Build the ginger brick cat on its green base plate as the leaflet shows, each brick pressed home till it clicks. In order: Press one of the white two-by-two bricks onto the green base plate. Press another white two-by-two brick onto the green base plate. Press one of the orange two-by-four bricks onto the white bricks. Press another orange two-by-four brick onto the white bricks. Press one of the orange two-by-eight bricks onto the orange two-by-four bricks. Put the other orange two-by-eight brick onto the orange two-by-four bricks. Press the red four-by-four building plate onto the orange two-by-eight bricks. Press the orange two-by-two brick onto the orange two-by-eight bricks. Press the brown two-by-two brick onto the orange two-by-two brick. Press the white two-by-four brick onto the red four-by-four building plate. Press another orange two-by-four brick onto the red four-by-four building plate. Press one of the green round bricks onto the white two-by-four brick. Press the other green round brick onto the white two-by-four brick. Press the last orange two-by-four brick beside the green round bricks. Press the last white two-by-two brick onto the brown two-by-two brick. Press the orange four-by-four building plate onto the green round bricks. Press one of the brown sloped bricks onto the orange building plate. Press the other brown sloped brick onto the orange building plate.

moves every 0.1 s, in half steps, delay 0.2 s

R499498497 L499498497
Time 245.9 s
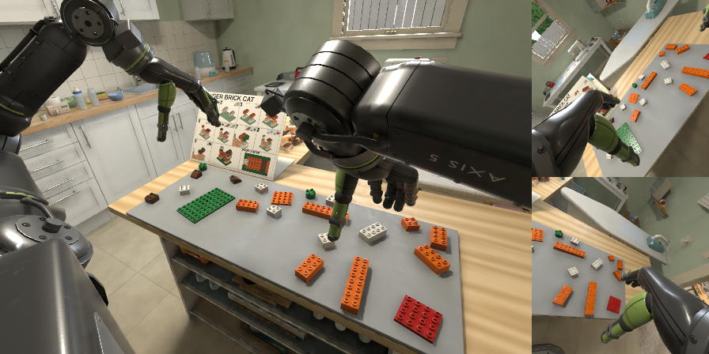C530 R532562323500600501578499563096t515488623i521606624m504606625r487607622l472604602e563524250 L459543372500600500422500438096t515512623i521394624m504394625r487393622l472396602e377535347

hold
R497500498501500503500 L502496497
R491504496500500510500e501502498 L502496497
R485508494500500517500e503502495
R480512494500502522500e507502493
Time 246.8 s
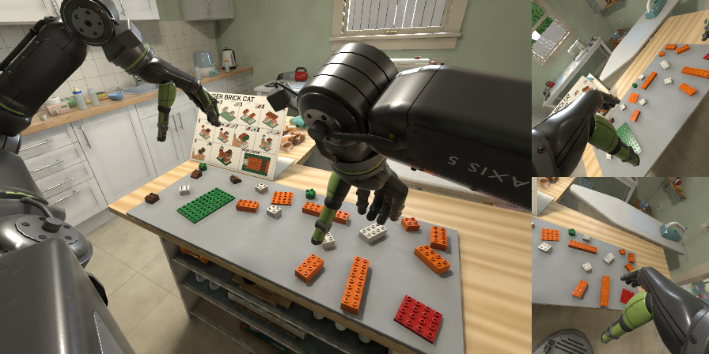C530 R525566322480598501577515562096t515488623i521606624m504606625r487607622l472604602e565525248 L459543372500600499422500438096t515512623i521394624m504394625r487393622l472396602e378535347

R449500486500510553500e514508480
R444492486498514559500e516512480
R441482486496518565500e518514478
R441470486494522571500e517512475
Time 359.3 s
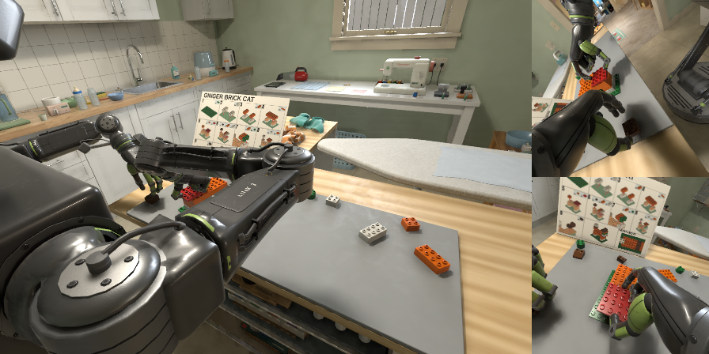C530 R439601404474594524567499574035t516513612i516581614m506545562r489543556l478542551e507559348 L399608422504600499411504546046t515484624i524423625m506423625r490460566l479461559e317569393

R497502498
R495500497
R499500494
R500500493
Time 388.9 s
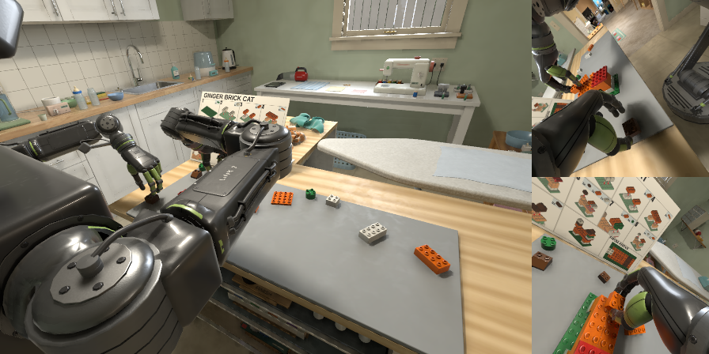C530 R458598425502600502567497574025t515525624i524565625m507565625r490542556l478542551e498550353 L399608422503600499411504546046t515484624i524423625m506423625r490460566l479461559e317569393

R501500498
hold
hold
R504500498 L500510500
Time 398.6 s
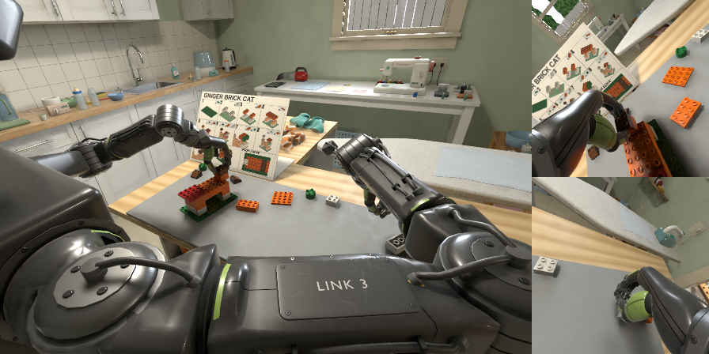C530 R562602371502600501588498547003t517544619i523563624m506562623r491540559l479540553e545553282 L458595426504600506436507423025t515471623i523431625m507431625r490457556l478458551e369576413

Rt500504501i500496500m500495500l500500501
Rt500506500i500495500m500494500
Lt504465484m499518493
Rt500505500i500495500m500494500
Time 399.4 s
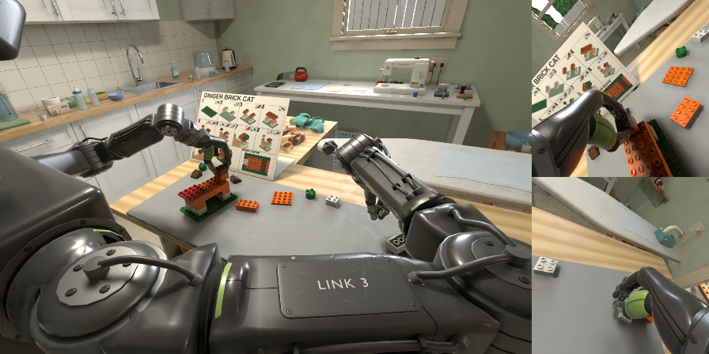C530 R562602371502600501588498547000t515541625i524557625m507555626r490541566l479539560e545553282 L458595426504600506436507423025t515472624i524431625m507431625r490457556l478458551e369576413

R518504481499500502500i500525500m500525500 Lt500504500i500496500m500496500
R519504479t500485499 L497496501t501511500i500491500m500492500r500501502l500501501
R519504479 L497490501i500493500m500492500r500502506l501502505
R519502479m500502499 L496476502t500506500i500498500m500497500r500501504l500501504
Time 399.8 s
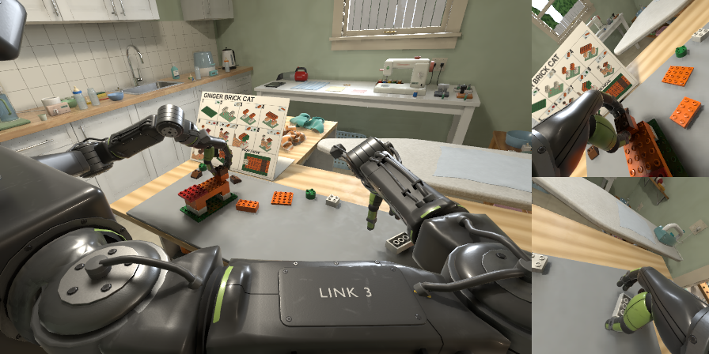C530 R565603368501600501588499547066t515505625i524587626m506586626r490541566l479539560e545553279 L458596426504600506436507423032t515475624i524428625m507428625r490457556l478458551e369576413

R519502479 L494460505i500501500r501503504l500501503
R517502483499498502500 L483456525500512500500r500502504l500500502
R515500486 L470468547500526500500
R507498490500500500500 L460482562498532499500r500500502l501500502
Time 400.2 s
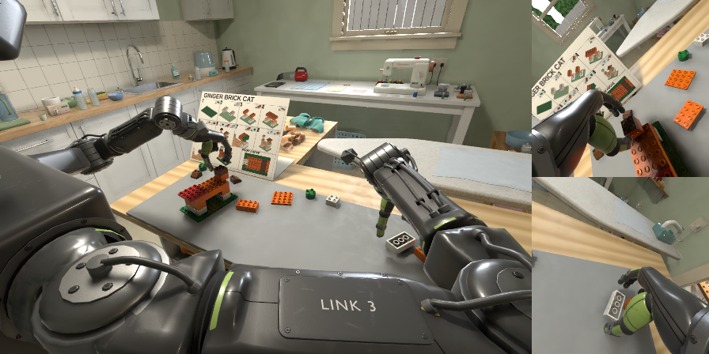C530 R571605363500600500588499547078t515500624i524594626m507593625r490541566l479539560e544554274 L457590427504600506435507424045t515483624i524423625m507423625r490460562l478460555e369574414

R499500497 L456498567497534501500t500500501r500499502
L456510567499536502500l500500502
R498498499 L458516564500536500500l500500502
L460522562500536500500
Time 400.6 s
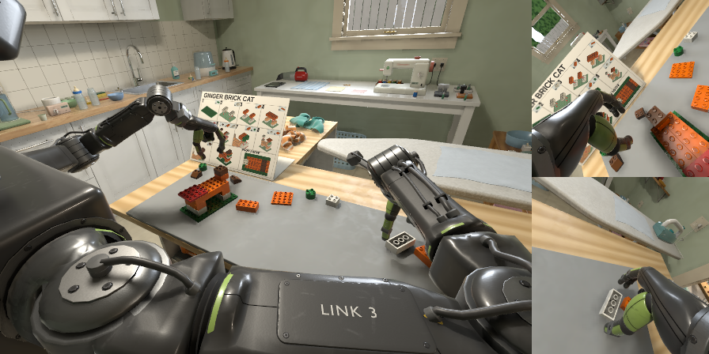C530 R572605362500600500588500548078t515500624i524594626m507593625r490541566l479539560e544554273 L449587441504600503419506442045t515483624i524423625m507423625r490460565l479460557e359571413

L462528559499536502500
L462532559499536502500l501501501
L463536557500534500500
L463538557502534501500
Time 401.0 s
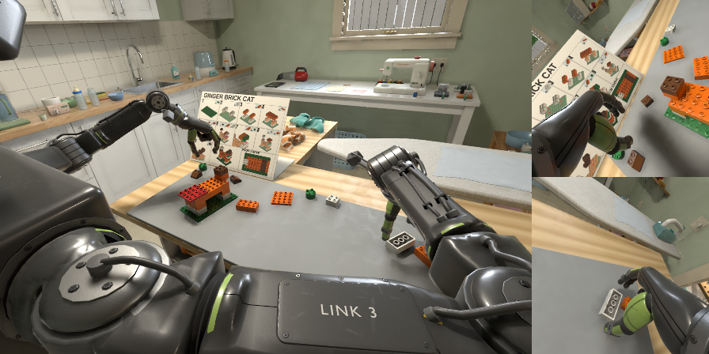C530 R573605361500600500588500548078t515500624i524594626m507593625r490541566l479539560e544554273 L441593455505600501406505466045t515483625i524423625m507423625r490460566l478460559e354572412

L464540555501536503500
L469538549501534503500
L476534539502528501500
L482528526502518501500
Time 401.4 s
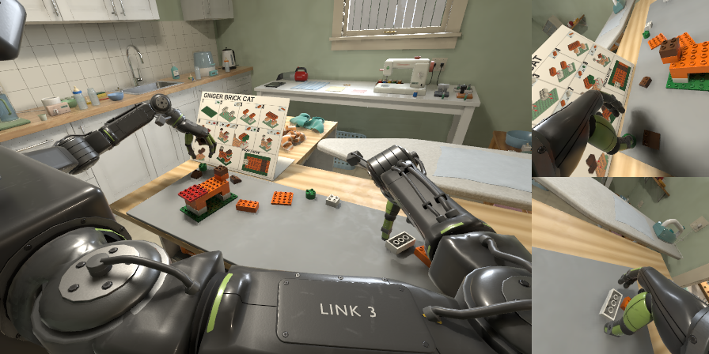C530 R572605362500600500588500548078t515500624i524594626m507593625r490541566l479539560e544554273 L433602467504600499400504492045t515483625i524423625m507423625r490460566l479461560e359572413

L489520512
L492512504500502500500
L497506501
hold
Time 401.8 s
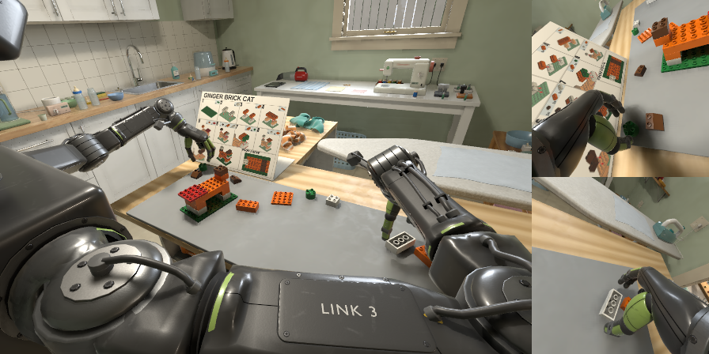C530 R573605362500600500588500548078t515500624i524594626m507593625r490541566l479539560e544554272 L431607473504600500400504503045t515483625i524423625m507423625r490460566l479461560e366571414

hold
hold
L497498498
hold
Rt500498500i498503500m499491499
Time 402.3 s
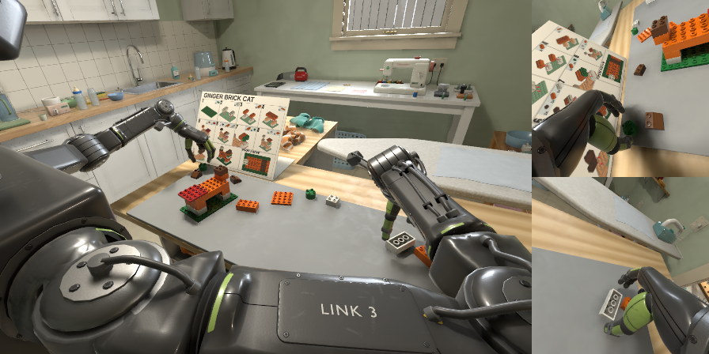C530 R573605362500600500588500548078t515500624i524594626m507593625r490541566l479539560e544554272 L430608473504600499400504503045t515483625i524423625m507423625r490460566l479461560e367571414

Rt500494500i496507500m498473490
Rt500490500i493510499m499455468
Rt500490499i493508498m501461454
Rm502479462
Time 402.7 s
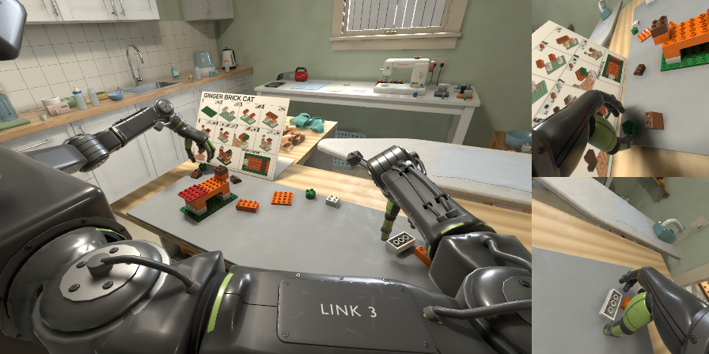C530 R572605362500600500588500548076t515496624i521599626m505574620r490541566l479539560e544554272 L430608473504600499400504503045t515483625i524423625m507423625r490460566l479461560e366571414

Ri498502499
Rm500499494
Rm500500498
Rt500504501i500496501
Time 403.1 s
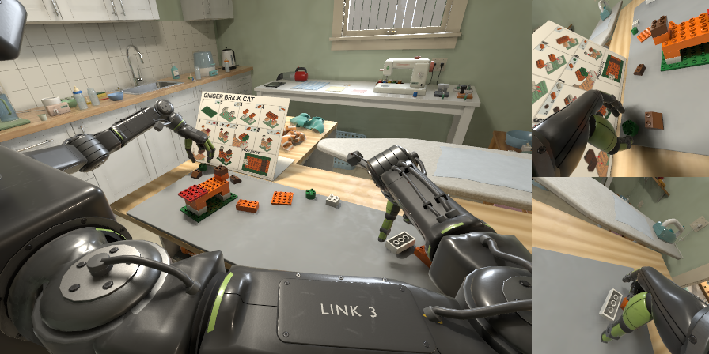C530 R572605362500600500588500548071t515488623i515605624m507544576r490541566l479539560e544554272 L430608473504600499400504503045t515483625i524423625m507423625r490460566l479461560e366571414

R498498499497500498500t500510502i500489502m500500499
R500496500492500494500t500509501
R501496503482500490500t500507501i500493501
R499498504473500486500t500504500i500497500
R499498504470500484500t500505501i500494501r500500499
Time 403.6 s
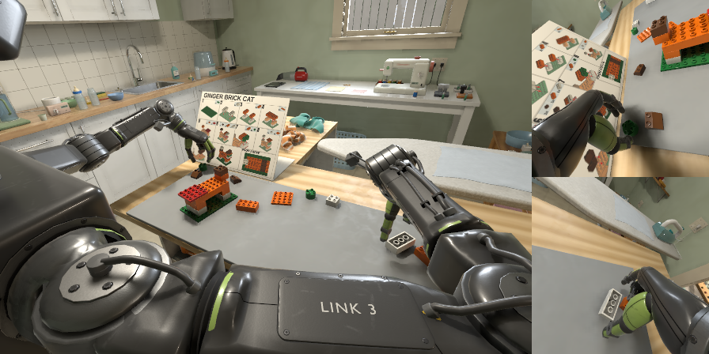C530 R573605361502600497588500548059t515496625i515596625m506544574r490541566l479539560e544554274 L430608473504600499400504503045t515483625i524423625m507423625r490460566l479461560e366571414

R501498506469502481500t500499500i500500499
R501498506468502480500t500507501i500493501m500500499e498490562
R502498504466500482500t500498499i500502499m499500500
R502498504466500482500t500504500i500495500m500500499
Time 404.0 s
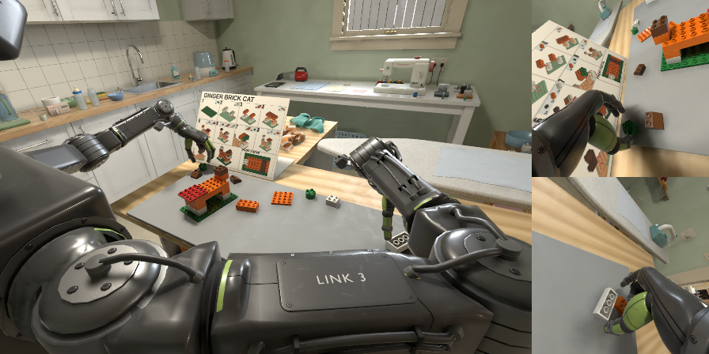C530 R574605362513596476588500547052t515501625i515591626m506544574r490541566l479539560e545553285 L430608473504600499400504503045t515483625i524423625m507423625r490460566l479461560e366571414

R502500504466500482500t500497499i500504499m500500501r500500501
R502500504468500483500
R501502503468500483500
R501504503470500484500
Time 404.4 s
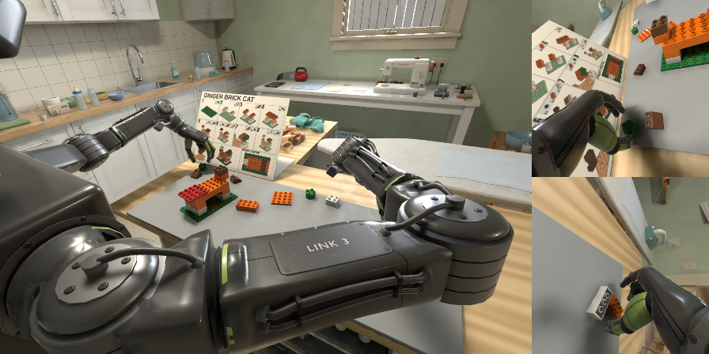C530 R575605362526584452588500547049t515502625i515589625m506544574r490540566l479539559e543552297 L430608473504600499400504503045t515483625i524423625m507423625r490460566l479461560e366571414

R499506502473500486500
R500510500482500490500
R501516498493500495500
R499512497
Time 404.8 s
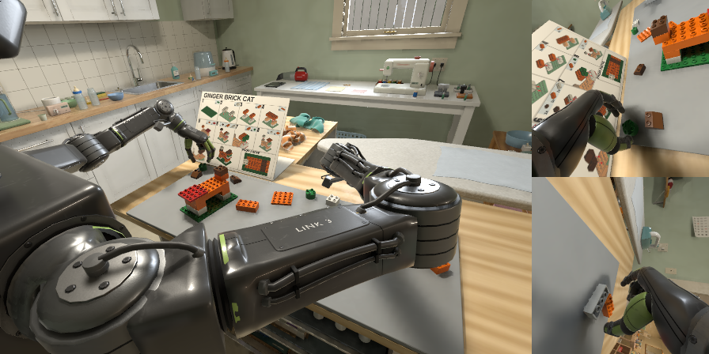C530 R576605363534567434589500546053t515500624i515593625m506544575r490540566l479539559e540553308 L430608473504600499400504503045t515483625i524423625m507423625r490460566l479461560e366571414

R499506497
R498500499500500500500
hold
R498498499
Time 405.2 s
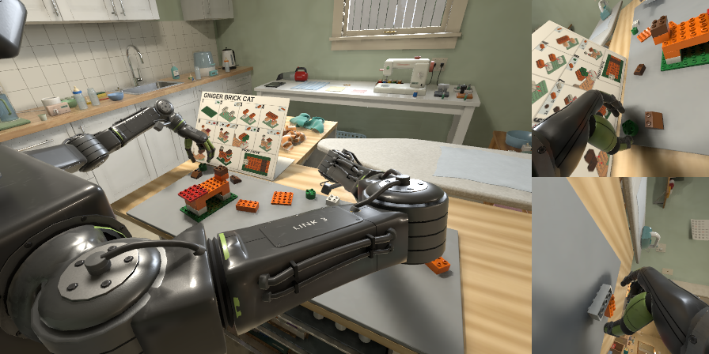C530 R576608363535565432589500546053t515500624i515593625m506544575r490540566l479539559e539555310 L430608473504600499400504503045t515483625i524423625m507423625r490460566l479461560e366571414

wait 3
R499498497
R501498496e499494504
hold
hold
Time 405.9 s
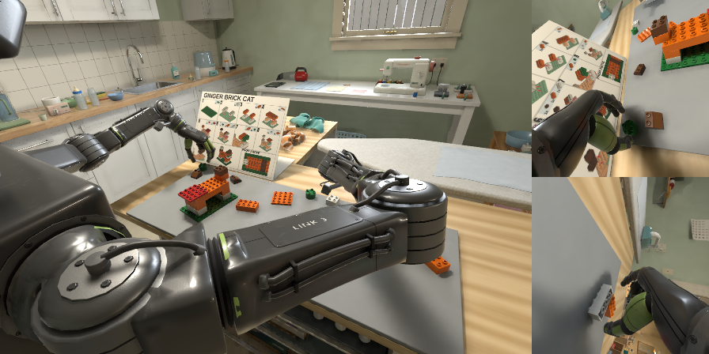C530 R576608363535564432589500546053t515500624i515593625m506544575r490540566l479539559e539555310 L430608473504600499400504503045t515483625i524423625m507423625r490460566l479461560e366571414

hold
hold
R494512498
R491524496
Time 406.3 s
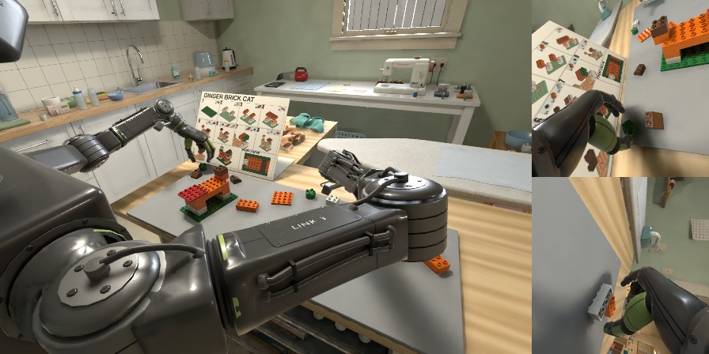C530 R576608362535564432589500546053t515500624i515593625m506544575r490540566l479539559e539554310 L430608473504600499400504503045t515483625i524423625m507423625r490460566l479461560e366572414

R491526496502500501500
R491522496
R492514497
R494508498
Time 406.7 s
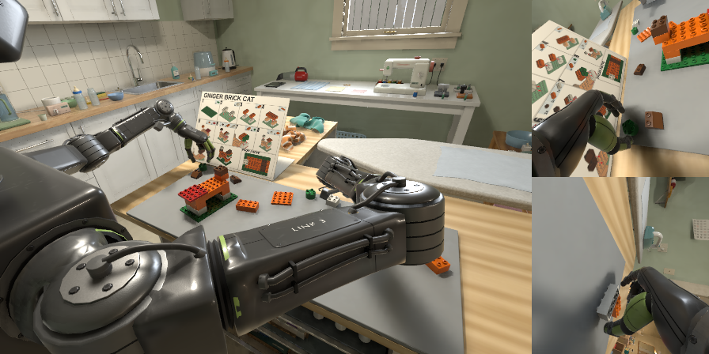C530 R575613362535565432589500546053t515500624i515593625m506544575r490540566l479539559e539556310 L430608473504600499400504503045t515483625i524423625m507423625r490460566l479461560e366572414

R497502498
hold
Rt500506500i500494500
Rt500511500
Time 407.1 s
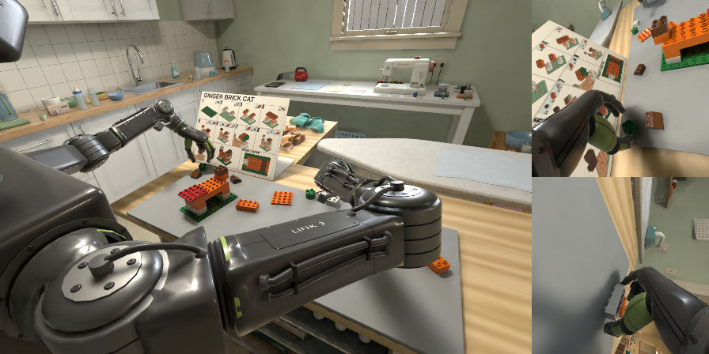C530 R574615362535565433589500546053t515500624i515593625m506544575r490540566l479539559e539557311 L430608473504600499400504503045t515483625i524423625m507423625r490460566l479461560e366572414

Ri500494500
Rt500504500i500494500
Ri500497500
Rt500507500i500490500m500500498r500500498l500500499
